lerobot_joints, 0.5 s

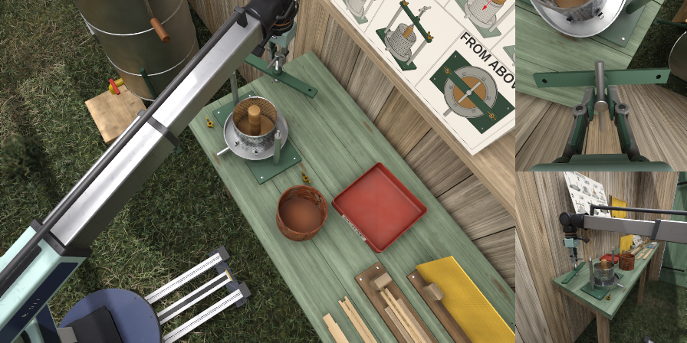R joints -19 98 271 284 0 -98 -5, 998 332 167, 0 0 -100, -42 91 0, 18. Torso joints 583. Base. Camera 617 -218 1003, 17 32 -93, 86 -52 -2
{"j1.pos": -19.3, "j2.pos": 98.1, "j3.pos": 270.9, "j4.pos": 283.5, "j5.pos": -0.1, "j6.pos": -98.2, "j7.pos": -5.5, "grip.pos": 19, "t1.pos": 582.8, "forward.pos": 0.0, "left.pos": 0.0, "turn_left.pos": 0.0}

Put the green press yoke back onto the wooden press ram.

{"j1.pos": -17.9, "j2.pos": 105.7, "j3.pos": 243.6, "j4.pos": 255.8, "j5.pos": -0.2, "j6.pos": -105.8, "j7.pos": 6.9, "grip.pos": 10, "t1.pos": 583.1, "forward.pos": 0.0, "left.pos": 0.0, "turn_left.pos": 0.0}
